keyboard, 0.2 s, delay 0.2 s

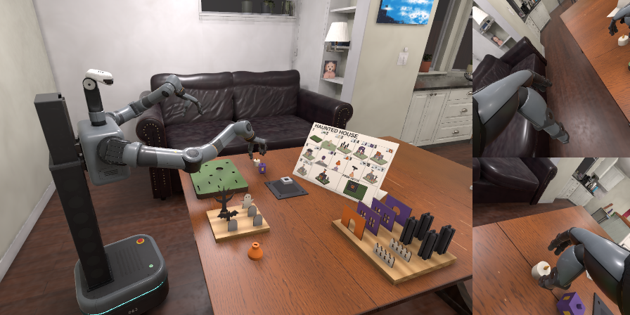R 123 608 1365, 5 100 3, 80 -6 60, 60, tips 17 8 123, 27 85 125, 6 85 124, -13 40 67. L -267 427 1572, 0 100 0, -84 0 -54, 96, tips 17 13 122, 29 -106 123, 6 -107 125, -18 -107 121. Base. Camera 673, 0 42 91, 100 -1 0

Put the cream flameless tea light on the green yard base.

-
